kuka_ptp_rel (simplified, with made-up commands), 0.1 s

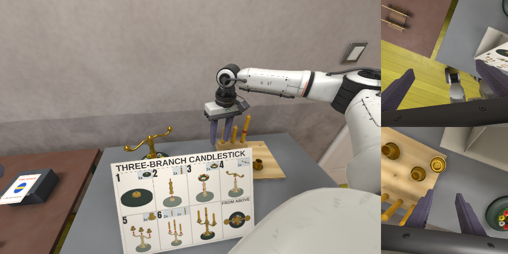R joints 99 73 -102 95 -88 86 40, 446 -439 175, 0 0 -100, 32 95 0, 46. L joints 126 33 -105 86 -60 97 -128, 470 170 384, 0 0 -100, 0 -100 0, 128. Torso joints 375. Base. Head -38 37. Camera 139 -53 598, 63 -49 -60, -61 -79 0

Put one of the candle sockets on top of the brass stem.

R: PTP_REL {A1 -0.98, A2 3.66, A3 -0.06, A4 0.51, A5 -0.52, A6 -0.89, A7 -11.43}
